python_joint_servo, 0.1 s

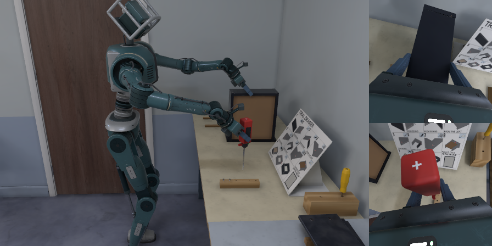R joints 77 77 -92 89 101 -30 -18, 563 -427 248, 67 27 -69, 37 -93 -1, 42. L joints 72 19 -66 73 -142 74 49, 684 100 304, 66 -1 -75, -2 -100 0, 95. Torso joints 475. Base. Camera 283 -1734 829, 1 93 -36, 100 -2 -1
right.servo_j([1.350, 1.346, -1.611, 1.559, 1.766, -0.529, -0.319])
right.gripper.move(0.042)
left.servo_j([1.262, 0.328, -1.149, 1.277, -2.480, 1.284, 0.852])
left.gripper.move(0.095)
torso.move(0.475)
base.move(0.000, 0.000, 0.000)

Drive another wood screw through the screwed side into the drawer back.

right.servo_j([1.475, 1.307, -1.634, 1.631, 1.719, -0.663, -0.308])
right.gripper.move(0.032)
left.servo_j([1.262, 0.327, -1.148, 1.276, -2.477, 1.287, 0.854])
left.gripper.move(0.085)
